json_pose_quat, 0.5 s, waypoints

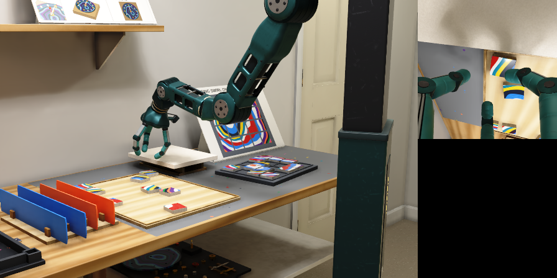R 602 -212 87, 26 9 -96, -61 78 -9, 56, tips 0 -36 153, 31 18 152, -32 18 152. Base. Camera -233 1374 479, 35 -92 -19, -93 -36 0
{"arm": {"position": [0.602, -0.212, 0.087], "rotation": [0.138, -0.329, 0.934, 0.001], "gripper": 0.056, "thumb": [0.000, -0.036, 0.153], "index": [0.031, 0.018, 0.152], "middle": [-0.032, 0.018, 0.152]}, "base": [0.000, 0.000, 0.000]}

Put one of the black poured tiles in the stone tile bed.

{"arm": {"position": [0.597, -0.188, 0.058], "rotation": [0.080, -0.287, 0.951, 0.082], "index": [0.031, 0.018, 0.153]}}
